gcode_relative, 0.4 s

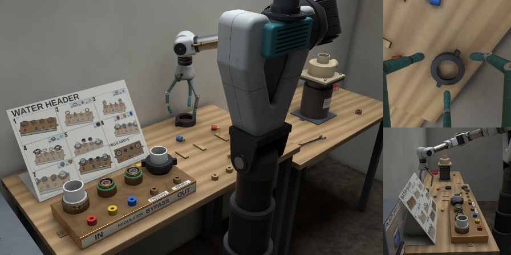R 635 -288 74, -1 0 -100, 100 3 -1, 103, tips 0 -58 199, 50 29 200, -50 29 199. Base. Camera -527 676 787, 67 -58 -47, -65 -76 1

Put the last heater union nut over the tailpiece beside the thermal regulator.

G91 G1 X5.8 Y-7.4 Z-13.6 A0.0 B0.1 C0.8 S103.3
